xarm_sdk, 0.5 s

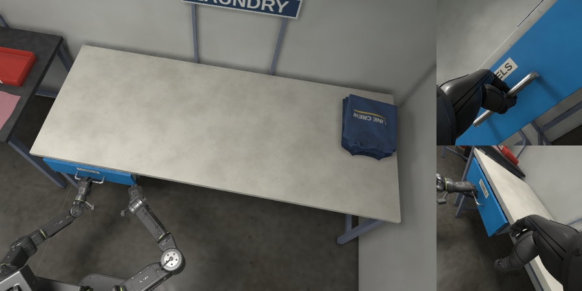R 571 -149 853, 7 5 -100, 82 57 9, 60, tips 12 3 104, 18 76 105, 4 76 105, -11 76 102, -23 77 91. L 676 176 668, 82 0 -57, -57 0 -82, 0, tips 13 -35 102, 18 -41 105, 3 -35 102, -10 -37 102, -23 -46 91. Base. Camera 125 -620 2467, 45 6 -89, 18 -98 2
right.set_servo_cartesian([570.7, -149.0, 853.3, 175.1, 0.0, 125.1])
right.set_gripper_position(635)
right.move_thumb(12.3, 3.1, 104.1)
right.move_index(18.0, 75.9, 105.3)
right.move_middle(3.7, 75.9, 105.3)
right.move_ring(-10.5, 76.1, 102.2)
right.move_little(-22.8, 77.0, 91.0)
left.set_servo_cartesian([675.7, 176.1, 667.9, -124.9, 0.2, -89.9])
left.set_gripper_position(0)
left.move_thumb(13.4, -35.3, 102.4)
left.move_index(18.0, -41.3, 105.1)
left.move_middle(3.4, -35.0, 101.9)
left.move_ring(-9.7, -37.4, 101.8)
left.move_little(-23.2, -45.6, 91.3)
base.move(0.0, 0.0, 0.0)

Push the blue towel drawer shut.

right.set_servo_cartesian([570.6, -149.0, 853.3, 175.1, 0.1, 125.1])
right.set_gripper_position(634)
right.move_thumb(12.4, 3.0, 104.1)
right.move_index(18.0, 76.1, 105.3)
right.move_middle(3.7, 76.0, 105.3)
right.move_ring(-10.5, 76.4, 102.2)
right.move_little(-22.8, 76.8, 91.6)
left.set_servo_cartesian([693.2, 177.4, 667.8, -125.0, 0.1, -89.8])
left.set_gripper_position(5)
left.move_thumb(17.9, -58.6, 90.9)
left.move_index(15.1, -22.9, 95.8)
left.move_middle(3.7, -32.6, 100.3)
left.move_ring(-9.4, -35.0, 99.7)
left.move_little(-21.7, -43.7, 90.3)
base.move(0.0, 0.1, 0.0)
